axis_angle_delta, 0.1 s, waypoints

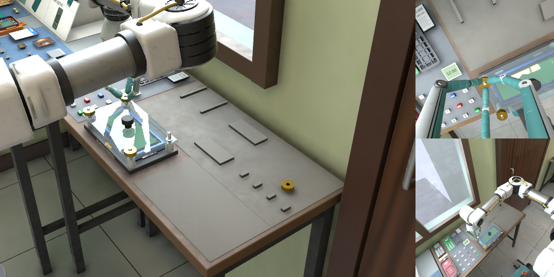R 471 176 64, 1 0 -100, -77 -64 -1, 15, tips 0 -13 197, 14 4 198, -11 9 198. Base. Camera 42 -926 782, 42 69 -59, 86 -51 1

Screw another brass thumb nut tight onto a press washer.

position: 0.0 0.0 -1.1; rotation: -0.22 0.93 0.31 0.6; gripper: 0.0; thumb: 0.0 1.6 -0.6; index: -2.4 -1.0 -0.9; middle: 2.1 -1.5 -0.9
base: 0.0 0.0 0.0
